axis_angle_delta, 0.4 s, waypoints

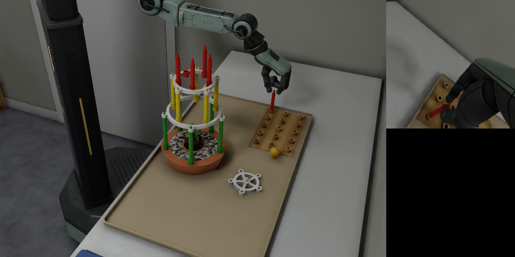R 523 -448 111, 0 0 -100, 70 -71 -1, 4, tips 20 39 148, 21 73 150, 8 53 89, -14 48 79. Base. Camera -276 -1494 907, 33 72 -60, 91 -41 0

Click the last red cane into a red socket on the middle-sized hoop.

position: 0.0 0.0 -0.4; rotation: -0.16 -0.55 -0.82 0.6; gripper: 0.3; thumb: 0.0 0.2 0.0; index: 0.0 -0.2 0.1; middle: 0.0 0.0 0.0; ring: 0.0 0.0 0.0
base: 0.0 0.0 0.0
